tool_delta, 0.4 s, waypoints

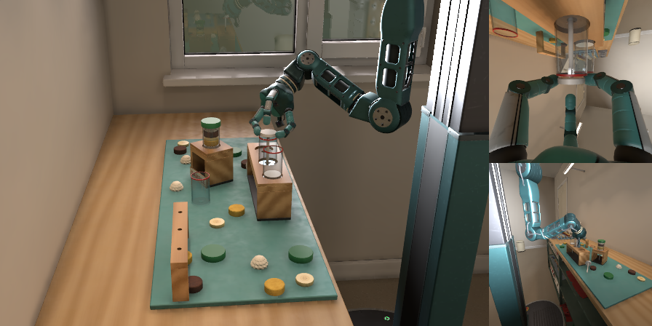R 61 494 1350, -26 36 -90, 78 -47 -42, 38, tips 0 -29 152, 28 16 152, -18 10 150. Base. Camera 703, 0 40 92, 100 0 0

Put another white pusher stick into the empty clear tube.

R500500500500500500504t500498500i502501500m498501500 B500500500
